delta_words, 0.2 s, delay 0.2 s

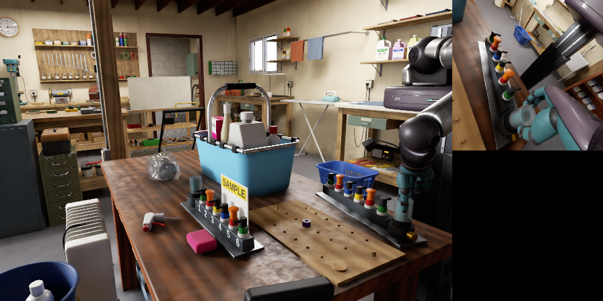R 466 332 757, 0 100 0, 54 0 84, 37, tips 14 21 124, 24 73 125, 6 72 125, -10 43 56, -22 42 51. Base. Camera 435, -1 22 97, 100 3 0

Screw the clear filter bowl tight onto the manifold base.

R left 2 up 1 away 1 ccw 10 open 17t501491500i500508500m500509500r500497504l500499503 B500500500
